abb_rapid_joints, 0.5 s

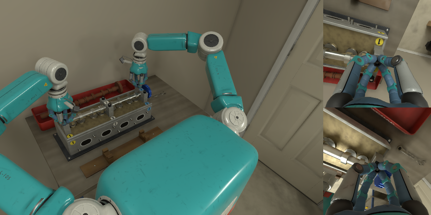R joints 122 56 -109 85 124 -80 150, 520 -225 167, 0 0 -100, -29 -96 0, 8, tips 0 -10 123, 11 0 123, 0 11 123, -11 0 124. L joints 97 49 -64 94 -78 101 -144, 474 152 166, 0 0 -100, -85 53 0, 10, tips 0 11 123, 10 0 123, 0 -12 123, -11 0 123. Torso joints 335. Base. Camera -132 300 732, 52 -57 -64, -66 -74 12
T_ROB_R: MoveAbsJ [121.7,56.1,-108.6,84.7,123.7,-79.8,149.5], vmax, fine, tool0;
T_ROB_R: g_MoveTo 8.2;
T_ROB_R: Set_thumb [0.0,-10.5,123.2];
T_ROB_R: Set_index [11.3,0.0,123.4];
T_ROB_R: Set_middle [0.0,11.2,123.2];
T_ROB_R: Set_ring [-10.7,0.0,123.7];
T_ROB_L: MoveAbsJ [96.9,49.4,-64.1,94.1,-78.1,101.5,-144.5], vmax, fine, tool0;
T_ROB_L: g_MoveTo 9.5;
T_ROB_L: Set_thumb [0.0,11.0,123.5];
T_ROB_L: Set_index [10.2,0.0,122.5];
T_ROB_L: Set_middle [0.0,-12.0,123.0];
T_ROB_L: Set_ring [-11.1,0.0,123.1];
Set_torso [334.7];
Set_base [0.0,0.0,0.0];

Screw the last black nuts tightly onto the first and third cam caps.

T_ROB_R: MoveAbsJ [122.3,56.0,-109.6,84.9,124.1,-79.0,147.1], vmax, fine, tool0;
T_ROB_R: g_MoveTo 14.4;
T_ROB_R: Set_thumb [0.0,-14.3,123.3];
T_ROB_R: Set_index [15.1,0.0,123.7];
T_ROB_R: Set_middle [0.0,14.9,123.5];
T_ROB_R: Set_ring [-14.5,0.0,123.9];
T_ROB_L: MoveAbsJ [97.1,49.3,-64.2,93.9,-78.0,101.6,-142.7], vmax, fine, tool0;
T_ROB_L: g_MoveTo 15.8;
T_ROB_L: Set_thumb [0.0,14.8,124.1];
T_ROB_L: Set_index [14.1,0.0,122.9];
T_ROB_L: Set_middle [0.0,-15.8,123.4];
T_ROB_L: Set_ring [-14.9,0.0,123.8];
